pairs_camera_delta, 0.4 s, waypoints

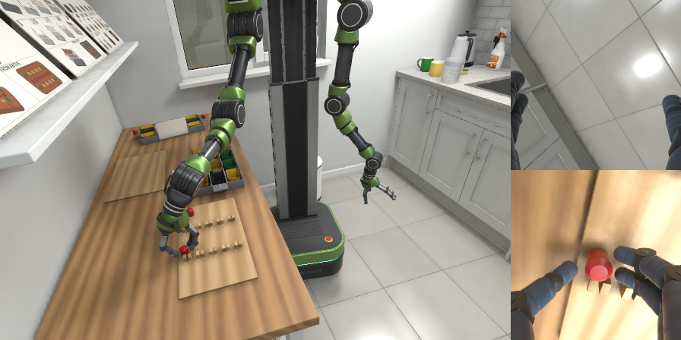R -227 243 877, 10 84 53, 82 -37 43, 35, tips 0 -26 145, 12 25 147, -12 25 147. L 658 155 1501, 52 82 23, -70 26 66, 126, tips 0 75 145, 12 -74 147, -12 -74 147. Base. Camera 1539, -10 -84 -53

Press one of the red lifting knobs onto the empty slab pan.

R: position x=+1 y=+1 z=+0 rotation rx=+0.0 ry=+0.6 rz=+0.5 grip=-9 thumb thumb_x=+0 thumb_y=+5 thumb_z=+0 index index_x=+0 index_y=-5 index_z=+0 middle middle_x=+0 middle_y=-5 middle_z=+0 | L: position x=+0 y=+0 z=+0 rotation rx=+0.0 ry=-0.1 rz=+0.1 | base forward=+0 left=+0 turn_left=+0.0
